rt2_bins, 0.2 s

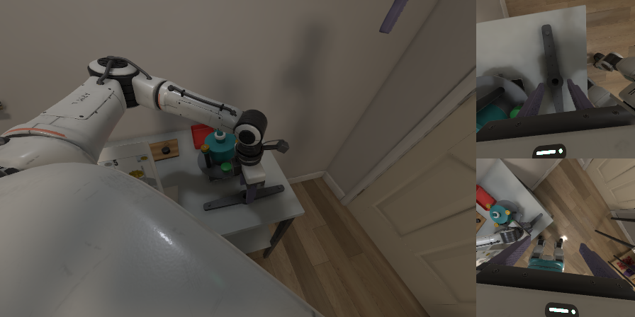R 439 -31 1335, 0 0 -100, 0 -100 0, 128. L 378 180 896, 0 0 -100, -64 -77 0, 60. Base. Head 35 48. Camera 135 45 1364, 55 38 -74, 57 -82 0

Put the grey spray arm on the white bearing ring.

0 128 128 128 128 128 128 0 128 129 126 128 128 128 134 128 128 128 128 128
